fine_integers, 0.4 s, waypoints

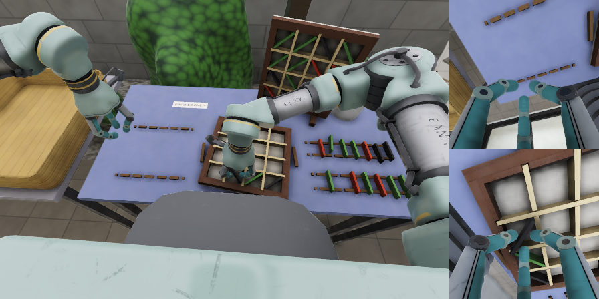R 369 -13 45, 0 0 -100, 59 -81 0, 24, tips 0 -20 147, 17 10 147, -17 10 147. L 414 328 175, 0 0 -100, 21 -98 0, 21, tips 0 18 147, 17 -9 147, -16 -9 147. Base. Camera 96 7 600, 54 4 -84, 7 -100 0
36917,-1286,4541,-29847,-9741,25,2383,0,-2034,14661,1693,1005,14651,-1693,1011,14654,41416,32797,17545,31207,3297,-59,2094,0,1813,14703,1667,-923,14716,-1581,-907,14651,0,0,0

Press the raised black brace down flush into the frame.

36482,-640,5978,-29752,-9711,125,2406,0,-2027,14663,1700,1019,14665,-1757,1071,14586,41405,32777,17550,31217,3297,-56,2053,0,1810,14706,1631,-913,14703,-1609,-913,14663,1,-1,0
